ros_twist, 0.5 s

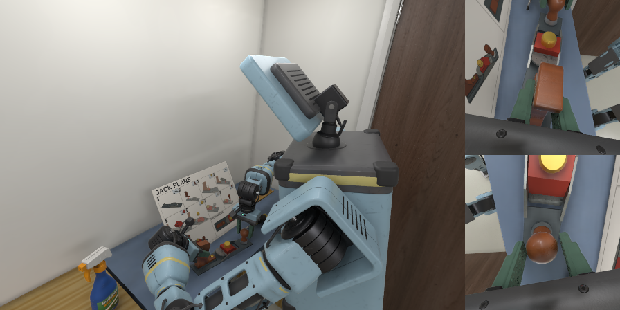R 282 -171 58, 1 -2 -100, 99 -13 1, 46. L 378 18 68, -35 -69 -64, -89 45 0, 22. Base. Camera 20 701 760, 34 -87 -36, -92 -38 6

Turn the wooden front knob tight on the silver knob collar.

right_twist: {linear: {x: -0.001, y: 0.000, z: 0.001}, angular: {x: -0.02, y: 0.04, z: 2.08}}
right_gripper: {position: 0.046}
left_twist: {linear: {x: 0.000, y: 0.000, z: 0.000}, angular: {x: 0.00, y: 0.00, z: 0.00}}
left_gripper: {position: 0.016}
cmd_vel: {linear: {x: 0.000, y: 0.000}, angular: {z: 0.000}}
